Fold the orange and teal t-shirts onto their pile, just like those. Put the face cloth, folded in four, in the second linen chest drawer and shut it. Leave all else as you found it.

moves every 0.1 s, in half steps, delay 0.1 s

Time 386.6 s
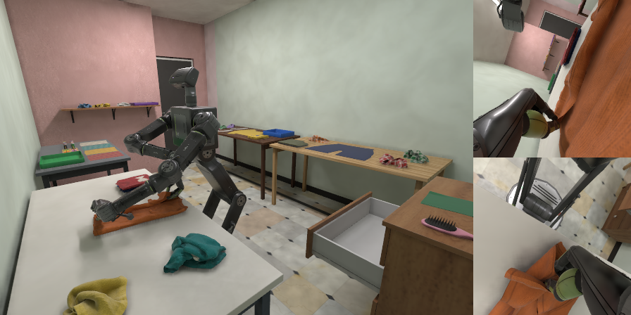C515 R406634542443569456567570525000t515539623i521549625m503545625r487547622l472549610e351566579 L335639496436573523523546414000t515461625i516447626m507455563r490457556l478458550e427582496

hold
R498500511495508494500e488524524
R495504521489516488500e478544548
R492506530485520486500e472542557
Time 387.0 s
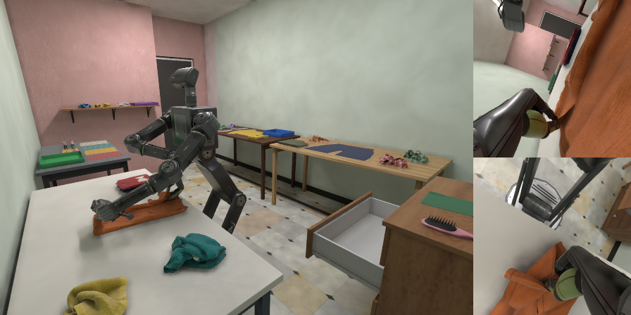C515 R406634542443570457568569522000t515539623i521549625m503545625r487547622l472549610e350567580 L335639497436573523523547414000t515461625i516447626m507455563r490457556l478458550e427582495

R491506531484522485500
R493508528484520485500
R495506524486516488500
R499504516492510493500
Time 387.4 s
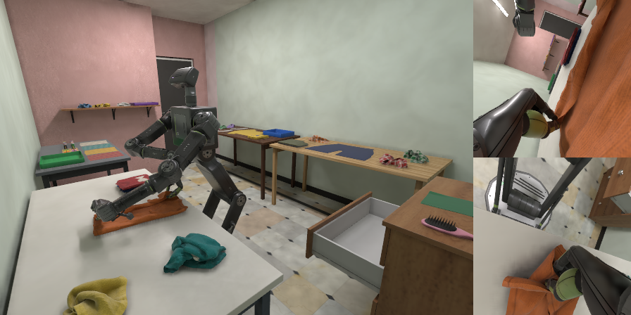C515 R404636548444572458578563503000t515539623i521549625m503545624r487547622l472549610e344575592 L335639497436573523523546414000t515461625i516447626m507455563r490457556l478458550e427581496

hold
R501498502
hold
Rt505531484 Ll501500501
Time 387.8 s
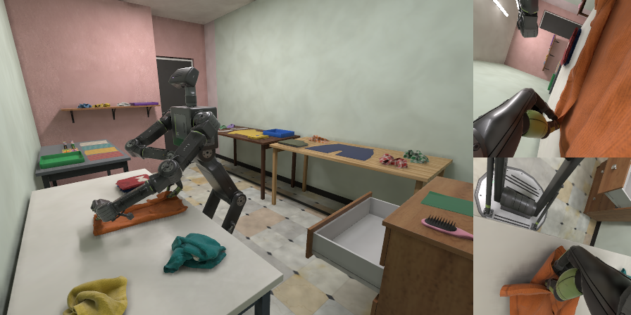C515 R404636550445572458580560498000t515539623i521549625m503545624r487547622l472549610e343577595 L335639497436573523523546414000t515461625i516447626m507455563r490457556l478458550e427581496

Rt503522490i498487493m502498497r500505500l499505500 L503496500t502486494i503514494m500501503r500501502
Rt501502498i500505499m501511500r500510500l498513501 L504496499t501499498i500500499m500501506r500501503l501502505
Rt500488502i499516501m500521502r499519500l500518500 Lt500507499i498490500m500502509r500502508l501502507
Rt499484502i497518500m501516500r500514500 Lt499509500i497489500m500501508r500502507l501502506
Rt500485502i498516500m501513500r501509499 L502498503t500509500i498489499m500500502
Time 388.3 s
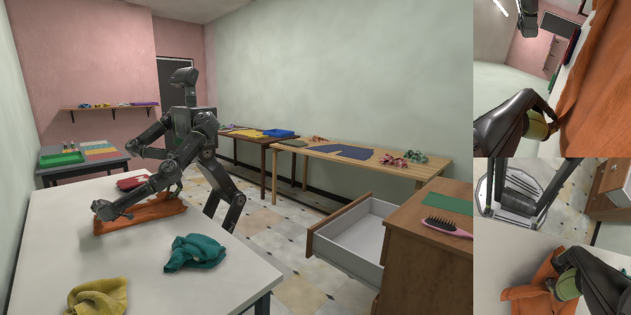C515 R404636550445572458580560498000t515540622i524552625m504552624r487554622l471558610e343576595 L335639496436573522523546414000t515462624i517447626m507456567r490458559l478460554e427581495

Rt500494501i499507500m500505500r501505500l501505499 Lt500504500i499496500m500500502r500500502l500500502
Ri499502500 Li500499500r500500502
Rt500501500r500502500 Lt500499500
Rt500501500i500499500
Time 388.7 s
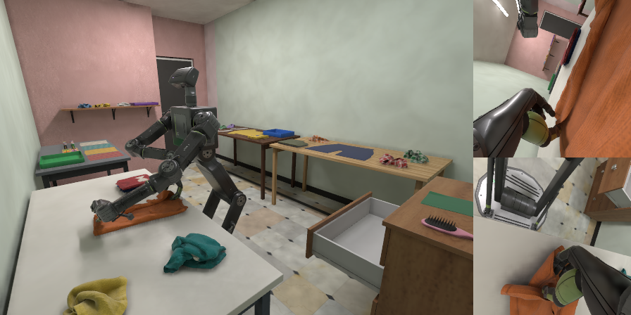C515 R404636550445572458580560498029t515524625i521569625m504569625r488568622l472570609e343576595 L335639496436573523523546414009t515470624i515436625m507457573r490459565l479461559e427581495

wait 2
R505492506499500498500 L503492500499500498500
R511484512500502497500 L506486498496498498500
R515480514502502496500 L508482497494496495500
R516478515 L509482496494494495500
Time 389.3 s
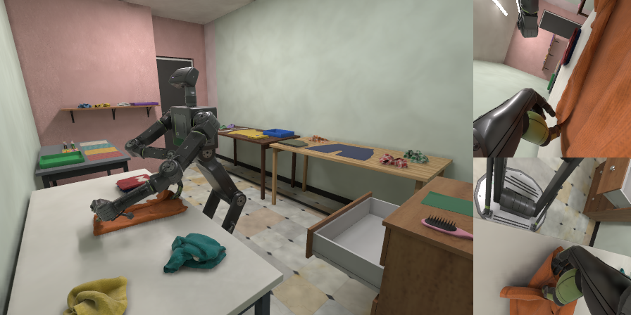C515 R405635551445573458580559498028t515525625i521568625m504569626r488569621l472571609e343577595 L336638496436574521524545414008t515470624i515436625m507457574r490460566l479461559e429581494

R516478515500502497500 L509480496494494495500
R513478515499502496500 L509480496495496494500
R511478515501502494500 L506478498495496494500
R508478514502502496500 L507476500492494493500
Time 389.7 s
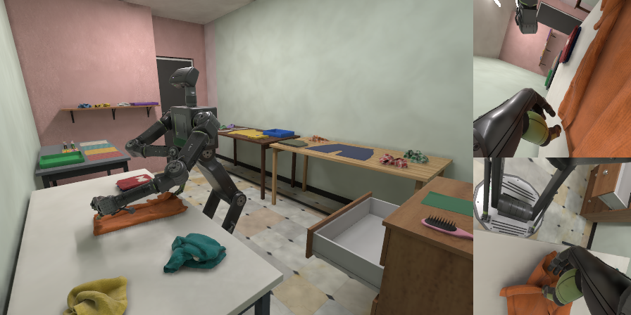C515 R409631553447574459582557497028t515525625i521568625m504569626r488569621l472571609e344577594 L338634494439578516529540413008t515470624i515436625m507457574r490460566l479461559e436581489

R505478511501506494500 L507474500492494493500
R503478508499510491500 L507470502494494492500
R499480508498518487500 L505470506495494489500e514472475
R496480508495524484500 L505470506493494488500
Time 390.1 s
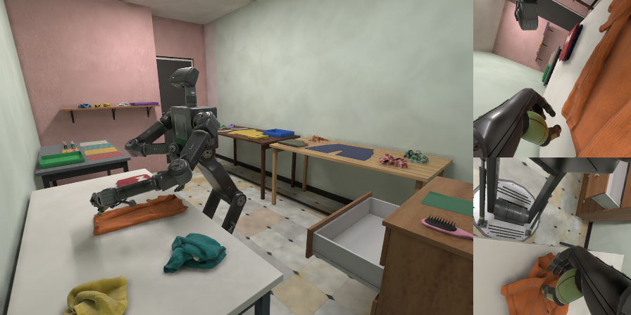C515 R410626555449577462585553494028t515525625i521568625m504569626r488569621l472571609e343576595 L339630493443582509535534413008t515470624i515436625m507457574r490460566l479461559e441578485

R493480508493528480500 L506468505493492488500
R495480506493530480500 L508466507493492488500
R492482506494530482500 L510464510493492488500
R492482506494530482500 L510464510493492488500
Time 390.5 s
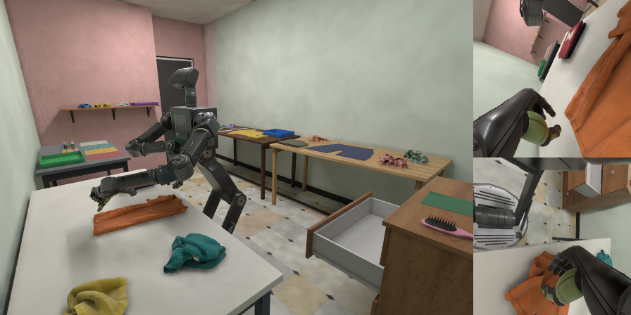C515 R409622557453583469588540475028t515525625i521568625m504569626r488569621l472571609e340579603 L340624494451587503543527414008t515470624i515436625m507457574r490460566l479461559e444571480

R490482507493528483500 L510466510495492486500
R489484508491528481500 L511464512495494486500
R488486507491528481500 L511462512495494486500
R486486508494528482500 L512464513493494488500
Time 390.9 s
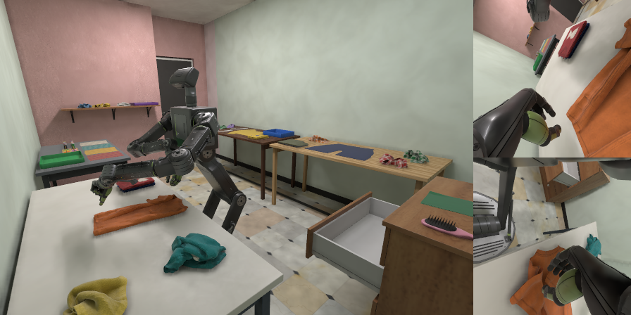C515 R407619558458587474586528457028t515525625i521568625m504569626r488569621l472571609e339582611 L342617495458591497549519415008t515470624i515436625m507457574r490460566l479461559e445563476

R486486508495526484500 L512464513495492489500e498456487
R485488506494526485500 L514464512495492489500e499460488
R485490506494524485500 L514466512495494489500e497468492
R484492505495522486500 L512470513496496488500
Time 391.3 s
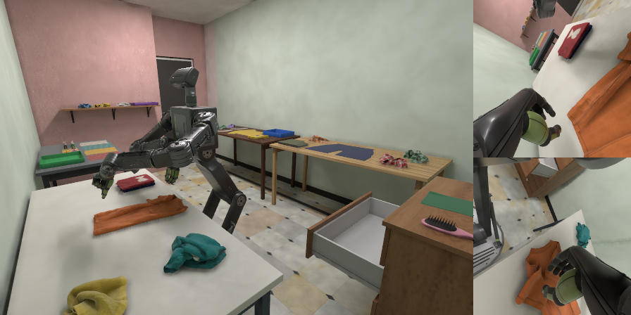C515 R404617559466592479576514437028t515525625i521568625m504569626r488569621l472571609e338584621 L346609497468594490555510417008t515470624i515436625m507457574r490460566l479461559e446555473

R485492503495520486500 L511468512496494491500
R485494503496520488500 L511470512496494491500
R484496502496518488500 L511472512497496492500
R487498502496516491500 L510476510497496492500
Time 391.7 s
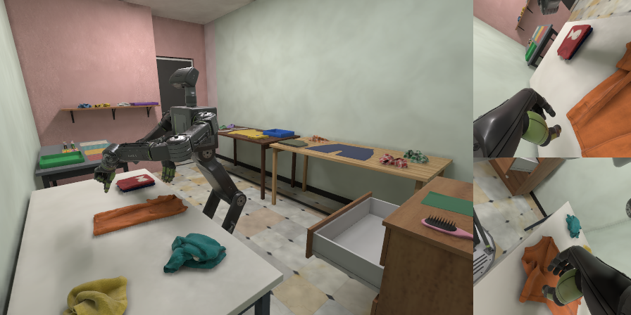C515 R401615560473594481566504425028t515525625i521568625m504569626r488569621l472571609e337585629 L348603499476596486559503419008t515470624i515436625m507457574r490460566l479461559e445549472

R491498501 L506486505
L502492503
R500498500500500500500
R501498502 L501498502
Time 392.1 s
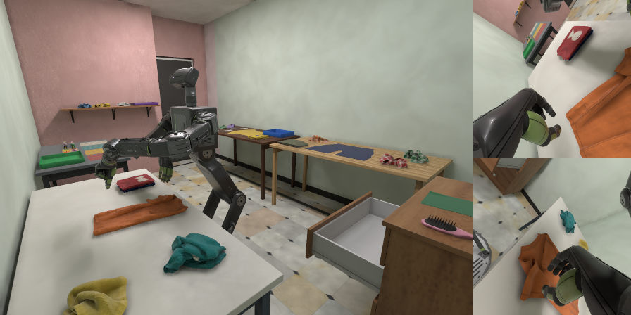C515 R399615560475595481561500420028t515525625i521568625m504569626r488569621l472571609e337586633 L350600500479597484561500420008t515470624i515436625m507457574r490460566l479461559e445547471

R500500503t500501500m500499500r500498500l500498500 L506498501t500504500i500497500
R491506504498504497500t500506499i500497500m500498500 L523500498
R481514504498508494500t500501500i499500500m500499500 L544500495
R474518504497510492500t500507498i500497499m500498499 L559500492502500499500
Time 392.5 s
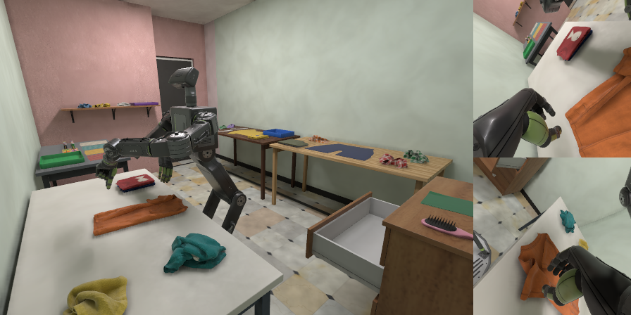C515 R398616560476595481560499420026t515527624i521568625m504568626r488567621l472570609e337585635 L351600500479597484561500420012t515472624i515434625m507457574r490460566l479461559e447547471

R471522504496512491500t500499500i500499500m500499500 L566500489
R470526502495514489500 L575502487500500497500e569492492
R470528502495514489500 L581502488e575488495
R474528502495514489500 L584502486502502499500
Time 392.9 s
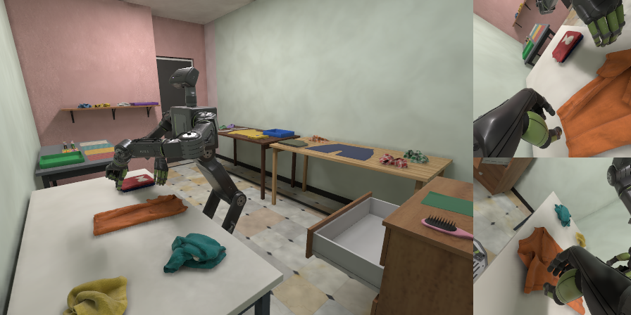C515 R392621560481596480552493415022t515529624i521566625m504566625r488567621l472569609e337584646 L365601497480597485561500421013t515473624i515433625m507457574r490460566l479461559e461546469

R478528501495514489500 L587504483503502498500
R484528499495512489500 L588502485502500496500
R488528497496510491500 L587502486
R490528497498508494500 L584502486500500497500
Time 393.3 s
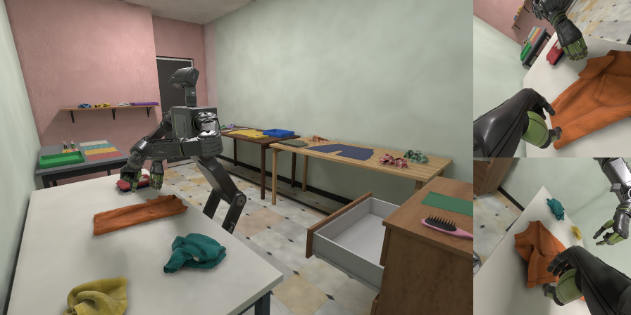C515 R387627560487597478542485411023t515528624i521566625m504566625r488567621l472569609e339584654 L384601494481597486560500420013t515473624i515433625m507457574r490460566l479461559e479544470

R493526498498506497500 L579502487
R496524498498504497500 L575502487502500496500
R497522500498504497500 L569502489
R497518500498504497500 L562502490
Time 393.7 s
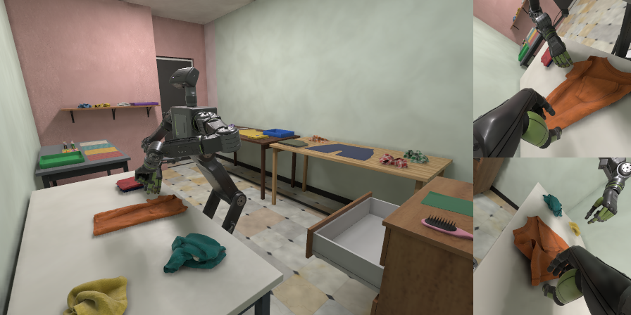C515 R385633559490597477537483409023t515528624i521566625m504566625r488567621l472569609e341585657 L401602490482598487560500420013t515473624i515433625m507457574r490460566l479461559e495541474

R498516501 L551500492
L530498498
R500502503500502500500
hold
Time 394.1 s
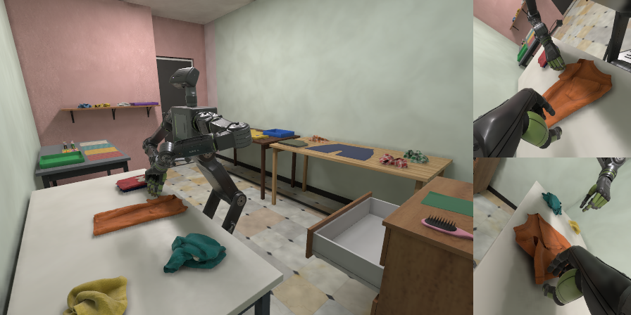C515 R385637558491597477535481408023t515528624i521566625m504566625r488567621l472569609e343587657 L412603488483598487560500420013t515473624i515433625m507457574r490460566l479461559e505538479

L498498501
R501500502
R504510499
R509520499
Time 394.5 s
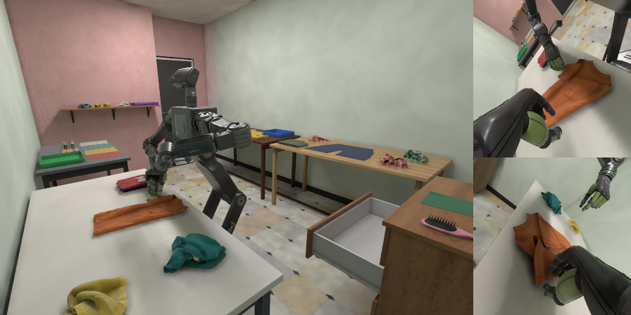C515 R385637558491597477534481408023t515528624i521566625m504566625r488567621l472569609e343587658 L412603488483598487560500420013t515473624i515433625m507457574r490460566l479461559e505539479

R510526497
R509526499
R506518501
Rt502499501
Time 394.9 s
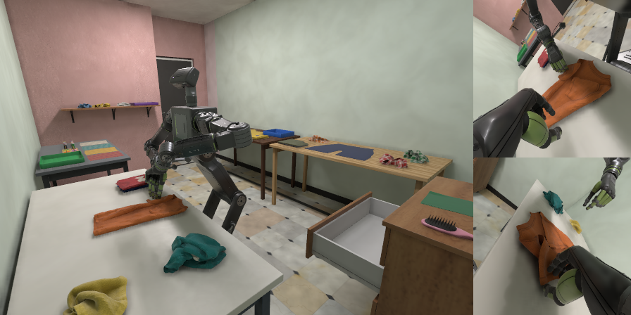C515 R387641557491597476535481408023t513528624i521566625m504566625r488567621l472569609e345590657 L412602488483598487560500420013t515473624i515433625m507457574r490460566l479461559e505538479

R498510501
R498506501t504497502
R498504501t505496502
Rt505497501
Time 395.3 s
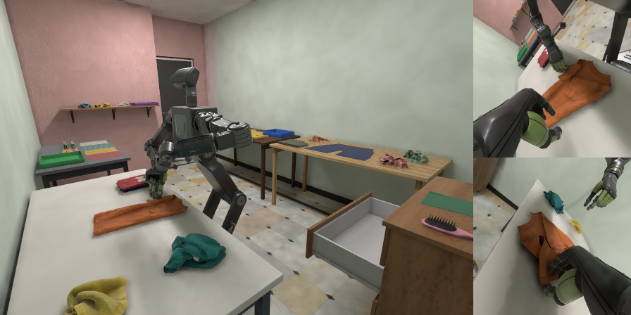C515 R387641557491597477535481408022t512529624i521566625m504566625r488567621l472569609e345590656 L412603488483598487560500420013t515473624i515433625m507457574r490460566l479461559e505539479

Rt505497501
Rt505497501
Rt506497501
Rt506496501
Rt506496501
Rt506496501
Rt504503501i500495500m500495500r500495500l500495500
R501506504t502505500
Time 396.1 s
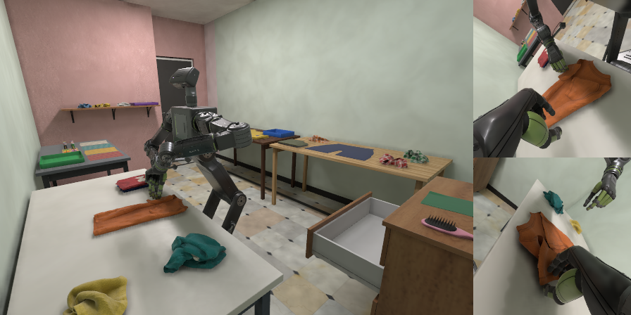C515 R387641557491597477535481408023t514528624i521566625m504566626r488567621l472569609e345590656 L412603488483598487560500420013t515473624i515433625m507457574r490460566l479461559e505539479

Rt501505500i500495500m500494500r500495500l500495500
R500504503t501506500i500495500m500494500r500495500l500495500
Rt501505500i500495500m500494500r500495500l500495500
Rt501506500i500495500m500494500r500495500l500495500
